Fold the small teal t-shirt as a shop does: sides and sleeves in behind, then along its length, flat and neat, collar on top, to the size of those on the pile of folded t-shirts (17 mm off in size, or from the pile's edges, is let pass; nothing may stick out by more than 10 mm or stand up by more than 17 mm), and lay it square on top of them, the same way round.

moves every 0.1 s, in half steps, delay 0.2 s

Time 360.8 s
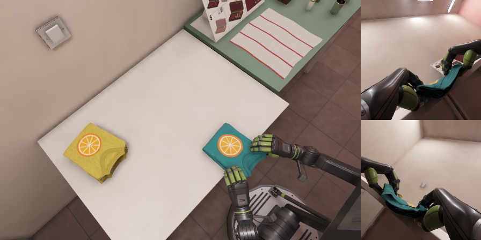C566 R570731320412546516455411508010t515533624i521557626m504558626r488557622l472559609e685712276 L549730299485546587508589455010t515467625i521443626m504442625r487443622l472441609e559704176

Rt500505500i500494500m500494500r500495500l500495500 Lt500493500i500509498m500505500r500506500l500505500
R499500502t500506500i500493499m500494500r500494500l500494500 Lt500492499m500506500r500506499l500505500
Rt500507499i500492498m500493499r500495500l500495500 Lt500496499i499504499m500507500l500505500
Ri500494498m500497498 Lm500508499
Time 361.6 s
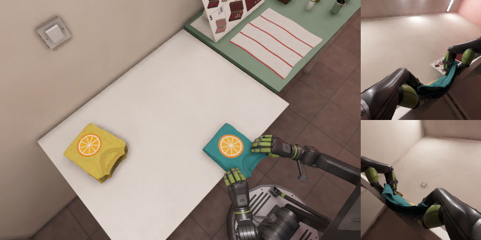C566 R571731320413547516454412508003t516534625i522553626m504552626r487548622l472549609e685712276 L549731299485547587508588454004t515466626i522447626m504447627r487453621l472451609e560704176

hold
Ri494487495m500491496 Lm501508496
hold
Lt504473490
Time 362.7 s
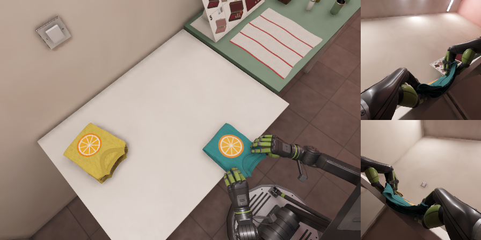C566 R571731320413547516454412508002t515534625i523551626m504552627r487548622l472549609e685712276 L549731299485547587508588454004t514465626i518446626m504447626r487453621l472451609e559704176

R499482502497500497500 L499482502497500497500
R499478502495500496500 L499480502497500497500
R499478504 L497476503497500497500
R498476506497500497500 L494474504497500497500
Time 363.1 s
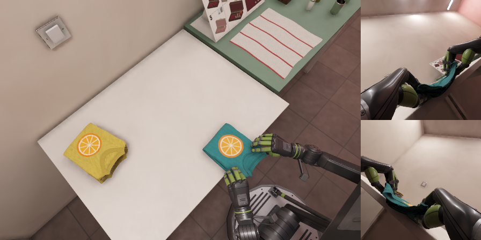C566 R571728321414549515452413510002t515535625i523551626m504552627r487548622l472549609e688712279 L549727299486549586510587452004t514465626i518446626m504447626r487453621l472451609e560704174

R496472505495500496500 L494474504497500497500
R496470505495500496500 L494472504495500496500
R495470507495500496500 L492468506496500494500
R495466509495500496500 L492466506496500494500
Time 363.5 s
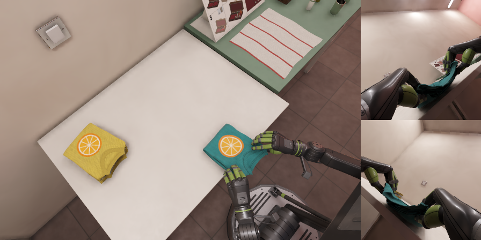C566 R570723321416552513450415513002t515535625i523551626m504552627r487548622l472549609e691711286 L548722299487552584512585449004t514465626i518446626m504447626r487453621l472451609e561703173

R492462512496500494500 L490464509496500494500
R488460515494500494500 L486462514493498495500
R486460516493500495500 L483458517493498495500
R483458517493500495500e494472606 L483458517494500494500
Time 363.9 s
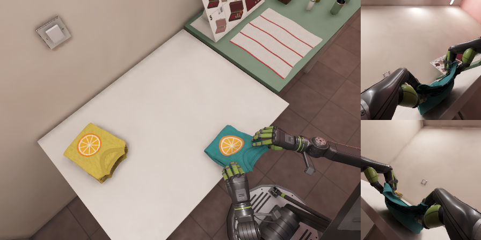C566 R568715324418556511446417516002t515534625i523551626m504552627r487548622l472549609e695708304 L545714301489556582516583446004t514465626i518446626m504447626r487453621l472451609e565705175

R480456520494500494500e486466605 L481458519494500494500
R480458520494500494500e480464597 L478456520496500494500
R479458522496500494500e476464585 L477456522496500494500
R480460520496500494500e476464574 L478460520495500496500e507520547
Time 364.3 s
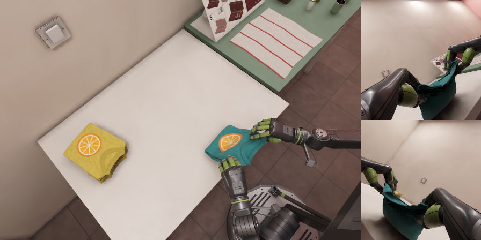C566 R564706328420559508443420520002t515534625i523551626m504552627r488548622l472549609e692701326 L541705305492560580519579442004t514465626i518446626m504447626r487453621l472451609e568709181

R489476513e484474545 L487474512
R497490503e496490516
R501496498e499500502
Re500502500
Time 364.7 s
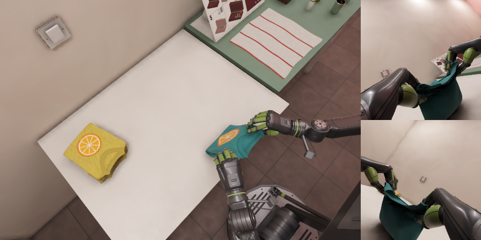C566 R561701331422562507441422522002t515534625i523551626m504552627r488548622l472549609e689696336 L539700308493562578521578440004t514465626i518446626m504447626r487453621l472451609e569712188

hold
hold
hold
hold
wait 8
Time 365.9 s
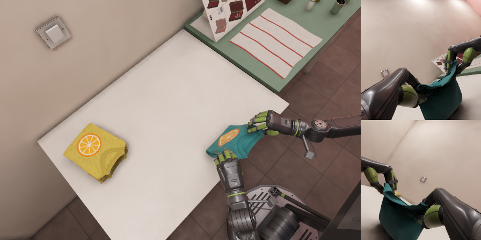C566 R561701331421562507441422522002t515534625i523551626m504552627r488548622l472549609e689696336 L539700308493562578521578441004t514465626i518446626m504447626r487453621l472451609e569712188

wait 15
R499496502 L498496499
R490482511499500497500 L488482510499500497500
R477466522497500497500e471460558 L477466522497500497500
R473460527495500496500e466450566 L471460528495500496500
R473460528495500496500e468450561 L471462528495500496500
R477460524497500497500e470450553 L475462523497500497500
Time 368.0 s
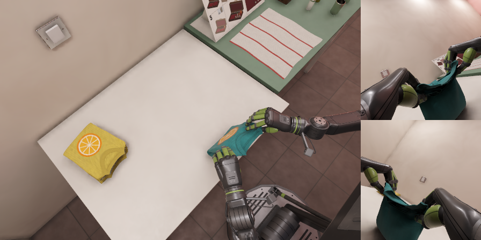C566 R558696334422563506440423523002t515534625i523551626m504552627r488548622l472549609e683690346 L535695311494563578522577440004t514465626i518446626m504447626r487453621l472451609e566714196

R480460520499500497500e473450546 L481458519497500497500
R484460515499500497500e478456537 L484460515
R486462514e479452535 L485462514
R487464512e480442538 L485464514
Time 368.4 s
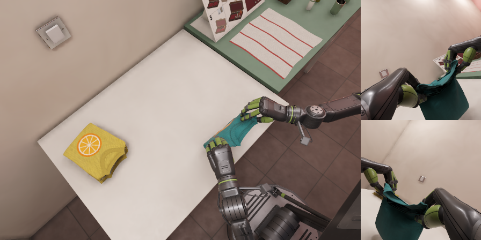C566 R553688339424565505438425524002t515534625i523551626m504552627r488548622l472549609e677679356 L530687317496565576524574437004t514465626i518446626m504447626r487453621l472451609e560714206

R487464512e481438536 L485464512
R487464512e483440530 L488466510
R490466509e484440526 L490468509
R493470508e486442522 L491468507
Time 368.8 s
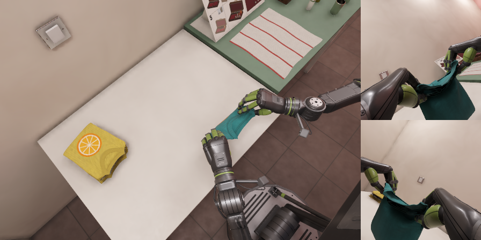C566 R550681343424565505438426524002t515534625i523551626m504552627r488548622l472549609e673667363 L527680320496565575524574437004t514465626i518446626m504447626r487453621l472451609e555712213

R494472506e487444519 L492470506
R492472506e486450514 L492472506
R494474504e488454510 L494474504
R495478502e490458509 L495478502
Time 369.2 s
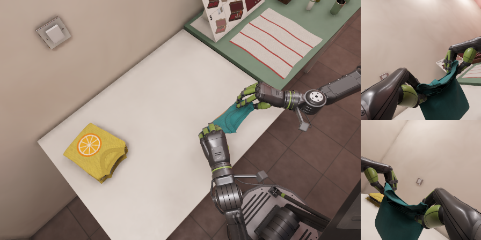C566 R548675345424565505438426524002t515534625i523551626m504552627r488548622l472549609e670655367 L525674322496565576524574437004t514465626i518446626m504447626r487453621l472451609e551711218

R497480501e491460507 L497480501
R498486499 L498488499
L501494498
hold
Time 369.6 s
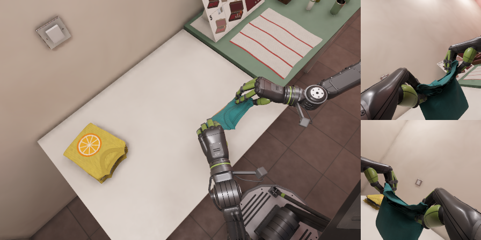C566 R546671346424565505438426524002t515534625i523551626m504552627r488548622l472549609e668647369 L524670323496565576524574437004t514465626i518446626m504447626r487453621l472451609e549710221

R501498498500500500500
hold
hold
R501496496 L499498496
